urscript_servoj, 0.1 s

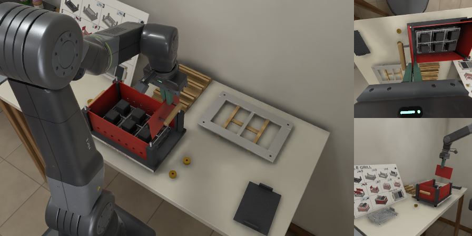R joints -14 13 103 -2 57 15, 442 23 260, 12 0 -99, 0 100 0, 3. Torso joints 533. Base. Camera -95 -343 984, 53 33 -78, 55 -84 2
servoj([-0.2496, 0.2253, 1.8017, -0.0358, 0.9986, 0.2627])
rq_move(249)
set_torso([0.533])
set_base([0.000, 0.000, 0.0000])

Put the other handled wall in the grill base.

servoj([-0.2510, 0.2287, 1.8049, -0.0370, 0.9942, 0.2660])
rq_move(255)
set_base([0.000, 0.000, -0.0001])
